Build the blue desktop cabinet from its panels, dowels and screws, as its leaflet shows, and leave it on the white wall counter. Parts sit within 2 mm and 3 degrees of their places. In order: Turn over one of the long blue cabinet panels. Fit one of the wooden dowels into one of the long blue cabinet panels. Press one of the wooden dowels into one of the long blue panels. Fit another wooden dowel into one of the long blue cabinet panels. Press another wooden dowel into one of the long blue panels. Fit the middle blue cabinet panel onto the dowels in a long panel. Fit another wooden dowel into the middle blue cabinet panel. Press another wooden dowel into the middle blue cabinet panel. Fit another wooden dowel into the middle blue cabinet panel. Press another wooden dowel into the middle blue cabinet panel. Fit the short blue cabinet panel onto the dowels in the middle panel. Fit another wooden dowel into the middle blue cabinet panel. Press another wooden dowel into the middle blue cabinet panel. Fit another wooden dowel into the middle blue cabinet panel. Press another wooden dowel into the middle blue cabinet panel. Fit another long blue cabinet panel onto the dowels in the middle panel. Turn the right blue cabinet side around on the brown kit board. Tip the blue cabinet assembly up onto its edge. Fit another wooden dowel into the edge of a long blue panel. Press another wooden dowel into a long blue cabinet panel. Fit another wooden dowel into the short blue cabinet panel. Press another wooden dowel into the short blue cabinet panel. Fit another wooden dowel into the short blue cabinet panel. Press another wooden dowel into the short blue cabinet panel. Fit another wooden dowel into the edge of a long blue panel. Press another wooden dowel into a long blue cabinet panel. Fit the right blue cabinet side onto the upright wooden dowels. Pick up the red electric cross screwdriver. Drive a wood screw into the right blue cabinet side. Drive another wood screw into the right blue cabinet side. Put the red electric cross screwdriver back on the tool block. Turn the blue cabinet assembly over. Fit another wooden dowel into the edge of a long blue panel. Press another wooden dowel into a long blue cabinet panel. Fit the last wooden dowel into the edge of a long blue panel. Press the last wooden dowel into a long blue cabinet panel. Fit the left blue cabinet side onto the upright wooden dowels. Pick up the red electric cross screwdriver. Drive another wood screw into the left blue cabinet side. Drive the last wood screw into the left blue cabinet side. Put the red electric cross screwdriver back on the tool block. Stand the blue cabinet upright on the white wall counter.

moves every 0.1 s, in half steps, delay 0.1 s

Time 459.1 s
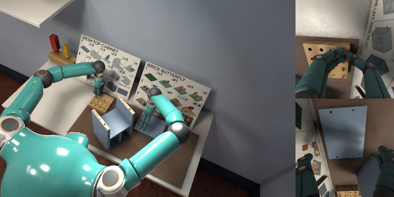C554 R540797432500600500460499408126t500412638i512586639m488585640e562714365 L465808479500600500541500591002t500511646i512491646m488494646e401738441

hold
hold
hold
hold
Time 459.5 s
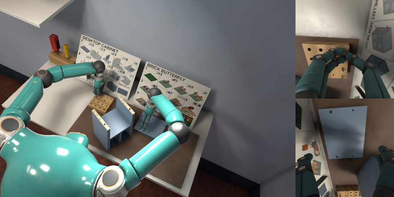C554 R540797432500600500460499408126t500412638i512586639m488585640e562714365 L465808478500600500541500591000t500510645i512490646m488496645e401738441

L500500500
L500498500
L500496500
L500494500t500495498i500504499m500499501
